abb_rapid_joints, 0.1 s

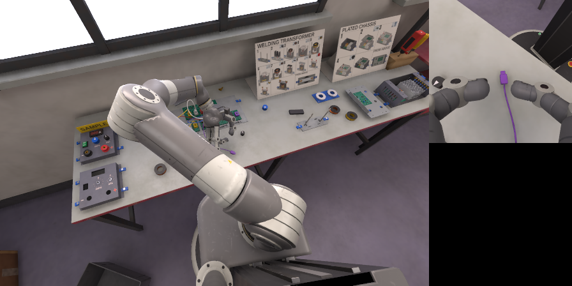R joints -56 66 -54 100 -131 -88 59, 452 18 100, -50 -50 -71, -74 68 5, 24, tips 0 -25 158, 30 125 157, 0 23 160, -30 125 157. Torso joints 800. Base. Camera 6 148 852, 49 -7 -87, -13 -99 0
MoveAbsJ [-55.5,66.2,-53.9,100.3,-131.1,-88.2,59.0], vmax, fine, tool0;
g_MoveTo 24.3;
Set_thumb [0.0,-25.1,157.6];
Set_index [30.3,124.5,156.8];
Set_middle [0.0,22.5,160.1];
Set_ring [-30.3,125.0,156.7];
Set_torso [800.4];
Set_base [0.0,0.0,0.0];

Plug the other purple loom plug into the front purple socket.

MoveAbsJ [-60.5,67.8,-53.4,105.3,-134.2,-78.5,52.0], vmax, fine, tool0;
Set_thumb [0.0,-25.3,157.6];
Set_index [30.3,124.3,156.8];
Set_middle [0.0,22.9,160.5];
